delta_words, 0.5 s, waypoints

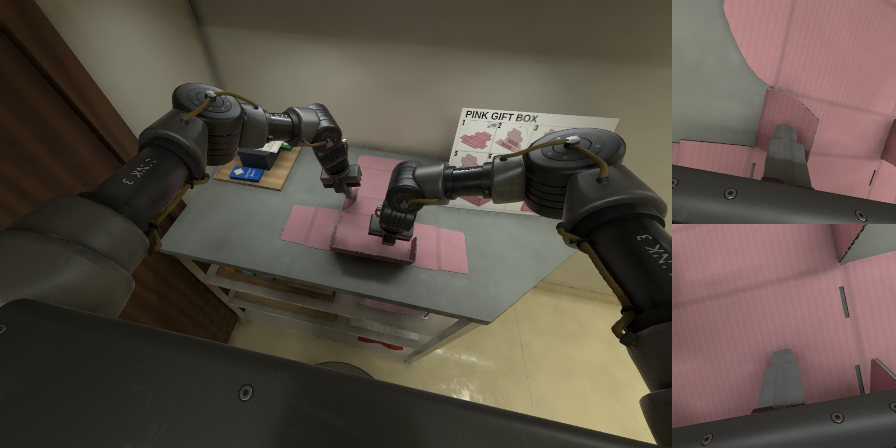R 151 635 410, 6 95 31, 98 0 -20, 0. L 43 599 551, 28 95 15, 95 -26 -19, 0. Base. Head 11 54. Camera 652, 0 81 59, 100 0 0

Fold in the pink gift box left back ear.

R right 1 down 14 away 2 tipaway 0 L right 35 down 34 near 4 tipaway 2 tipleft 15 open 40 B500500501 E499500
